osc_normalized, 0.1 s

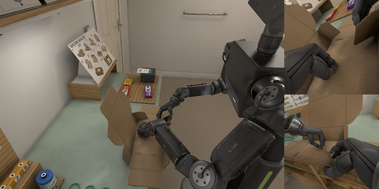R 385 -97 901, -2 79 -61, 100 2 0, 37, tips 12 16 104, 18 69 105, 3 63 106, -10 61 102, -23 64 92. L 476 -9 863, -3 -15 -99, -72 69 -9, 0, tips 12 -34 101, 19 -41 105, 3 -38 102, -10 -40 101, -23 -44 91. Base. Camera 405 683 1599, 11 -82 -56, -99 -13 -1

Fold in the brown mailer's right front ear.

[0.012, 0.014, 0.005, 0.000, 0.000, 0.000, 0.27, 0.005, -0.027, -0.006, -0.001, -0.025, 0.000, -0.001, 0.054, -0.004, 0.000, 0.047, 0.006, 0.000, 0.025, 0.006, 0.000, 0.000, 0.000, 0.000, 0.000, 0.000, 1.00, 0.000, 0.000, 0.000, 0.000, 0.000, 0.000, 0.000, 0.000, 0.000, 0.000, 0.000, 0.000, 0.000, 0.000, 0.000, 0.000, 0.000, 0.000]
